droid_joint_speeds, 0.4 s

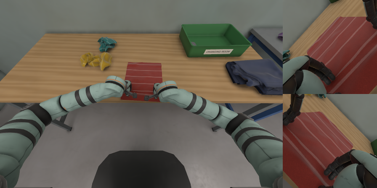R joints 45 34 -49 116 52 -109 103, 474 -78 27, 1 6 -100, 100 -1 1, 21, tips 13 23 104, 18 56 105, 4 57 105. L joints 52 38 -55 112 54 -96 96, 493 71 26, -1 -5 -100, -99 13 0, 26, tips 12 -21 104, 18 -59 105, 4 -60 105. Torso joints 224. Base. Head 0 48. Camera 147 0 534, 55 0 -84, 0 -100 0

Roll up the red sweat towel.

[-0.02, -0.01, -0.01, -0.04, -0.02, 0.03, 0.00, 0.69, 0.000, 0.000, 0.000, 0.000, 0.000, 0.000, 0.000, 0.000, 0.000, -0.02, -0.01, -0.01, -0.03, -0.05, 0.04, -0.02, 0.64, 0.000, 0.000, 0.000, 0.000, 0.000, 0.000, 0.000, 0.000, 0.000, 0.000, 0.000, 0.000, 0.000, 0.00, 0.00]
